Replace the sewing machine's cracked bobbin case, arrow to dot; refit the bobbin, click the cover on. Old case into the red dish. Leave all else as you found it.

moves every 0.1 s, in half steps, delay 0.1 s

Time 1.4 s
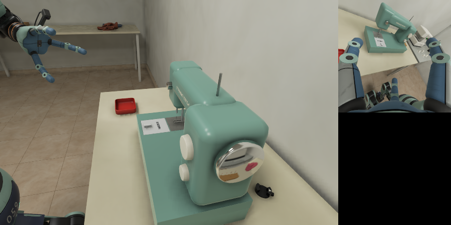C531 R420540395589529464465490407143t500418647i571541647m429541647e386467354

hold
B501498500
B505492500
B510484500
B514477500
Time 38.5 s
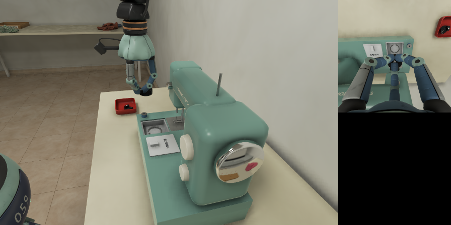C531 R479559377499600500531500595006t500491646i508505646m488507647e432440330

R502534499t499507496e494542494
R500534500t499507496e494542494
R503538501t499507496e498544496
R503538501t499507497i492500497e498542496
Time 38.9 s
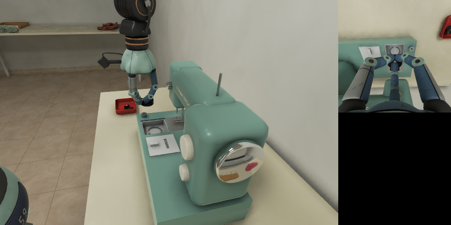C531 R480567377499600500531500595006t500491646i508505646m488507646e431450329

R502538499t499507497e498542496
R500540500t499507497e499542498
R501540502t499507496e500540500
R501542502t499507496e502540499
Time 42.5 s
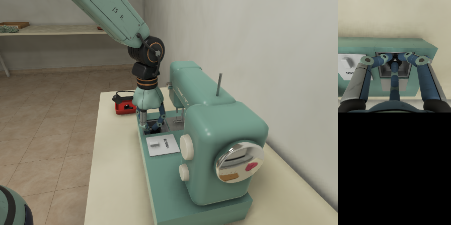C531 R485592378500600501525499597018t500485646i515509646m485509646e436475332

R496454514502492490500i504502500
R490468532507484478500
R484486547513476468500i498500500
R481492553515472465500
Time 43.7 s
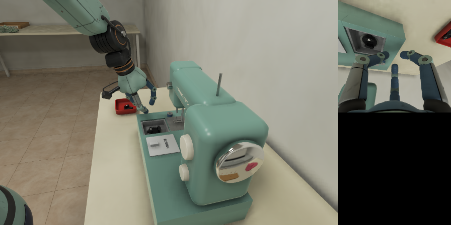C531 R481582395532592521491481598030t500477646i520512646m480512646e424468326

R504500500487494498500t500497500m498501500
R509500504476490497500
R513502507463486495500
R514500509454484491500m499500500
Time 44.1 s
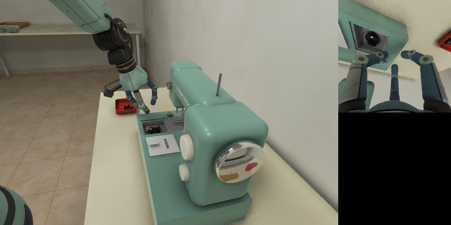C531 R482582395533594511486493599035t500475646i522513646m479513646e425469329

R516500509450482488500
R516500509448482487500
R515502510447482485500
R513502511447482485500
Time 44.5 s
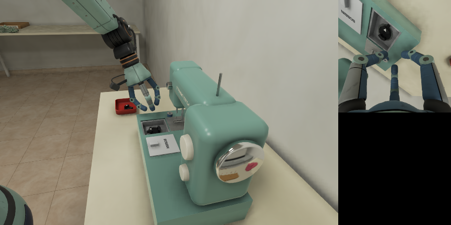C531 R486582396541589481474532591035t500474646i522513646m478513646e429475341

R513504511447484485500
R515506510449484484500
R514508509449484484500
R514508509447484485500
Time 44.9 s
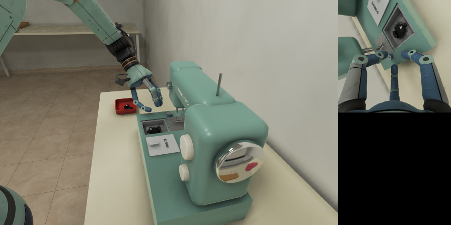C531 R489582398555571455469567567035t500474646i522513646m478513646e432486357

R514512509449486484500
R512514510451486485500
R510514506459488488500
R507512505468492490500
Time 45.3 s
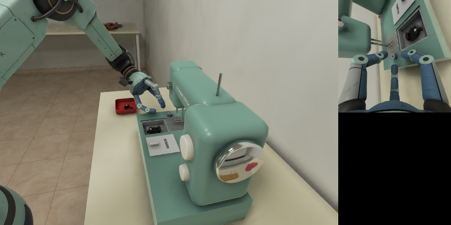C531 R492584399566544440472590534035t500474646i522513646m478513646e433499371

R504506503483496493500
hold
hold
R501500502
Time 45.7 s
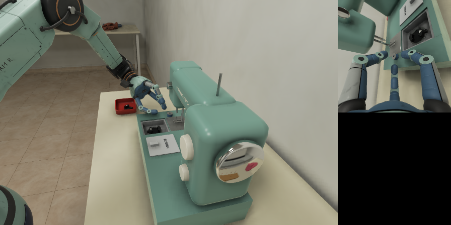C531 R493585400570535437474594523035t500474646i522513646m478513646e433505376

R505500502
R514506492
R519510485
R517508484
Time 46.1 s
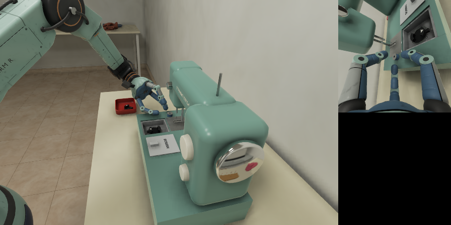C531 R495586399570535437474594523035t500474646i522513646m478513646e434506376

R512506489
R506502494
hold
Rt500504500i496499500m504498500
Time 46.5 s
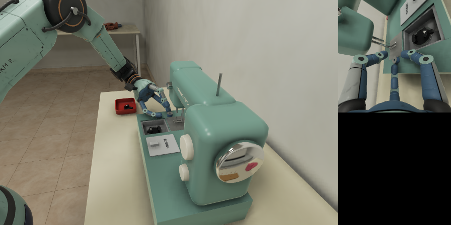C531 R497587397570535437474594523035t500474646i522512646m478513646e435506375

hold
R502502499i496498500m504498500
Rt500504500i496498500m504498500
Rm500501500
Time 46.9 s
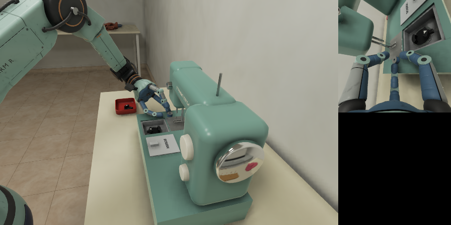C531 R497587397570535437474594523027t500478646i518510646m481511646e435506375

Rt500504500m499501500
Rt500501499i497498498m504498498
Rt500502498i495497497m508496497
hold
